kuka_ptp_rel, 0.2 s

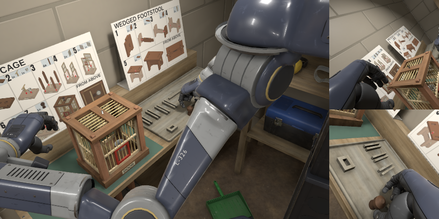R joints 67 67 -136 98 7 -31 74, 419 -224 51, 0 0 -100, 97 25 0, 25, tips 15 19 124, 16 74 125, 6 44 75, -10 40 66, -21 39 60. L joints 67 57 -53 58 114 -90 -82, 518 355 307, 25 -51 -82, -37 73 -57, 34, tips 15 -22 124, 21 -71 126, 4 -71 126, -13 -72 122, -28 -74 109. Torso joints 754. Base. Camera -2 604 751, 44 -66 -61, -85 -52 -5

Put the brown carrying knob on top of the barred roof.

R: PTP_REL {A1 0.10, A2 -0.59, A3 -0.11, A4 -0.56, A5 -0.47, A6 0.20, A7 -0.01}
L: PTP_REL {A1 0.02, A2 0.04, A3 0.01, A4 0.10, A5 0.02, A6 0.00, A7 0.11}
L: GRIP(34.9)
